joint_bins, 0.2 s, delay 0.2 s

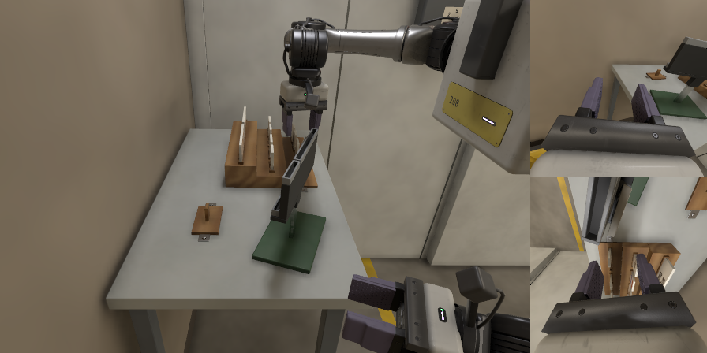R joints 88 31 -86 119 89 -95 -14, 422 -79 198, 1 -1 -100, 98 20 1, 53. L joints -30 37 20 131 82 -16 141, 399 367 143, 94 -35 1, -35 -94 0, 48. Torso joints 321. Base. Camera 523 624 474, -3 -87 -50, -100 2 2

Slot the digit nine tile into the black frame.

121 139 128 135 122 130 193 144 128 128 128 128 127 128 128 129 128 128 128 128
